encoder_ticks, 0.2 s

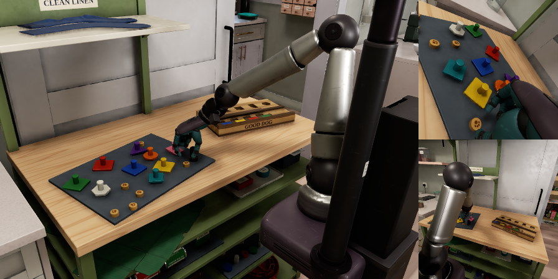R joints 43 22 58 116 12 19 -47, 488 137 55, 3 3 -100, 72 70 5, 17, tips 15 24 125, 15 70 125, 6 43 74, -10 40 66, -21 39 60. Torso joints 600. Base. Camera -322 758 625, 67 -59 -45, -66 -75 2
2541,2297,2712,3365,2186,2270,1515,17,15,24,125,15,70,125,6,43,74,-10,40,66,-21,39,60,600,0,0,2048

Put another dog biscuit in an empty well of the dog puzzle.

2528,2312,2699,3371,2178,2251,1514,17,15,24,125,15,69,125,7,43,73,-10,40,66,-21,39,59,600,0,0,2048
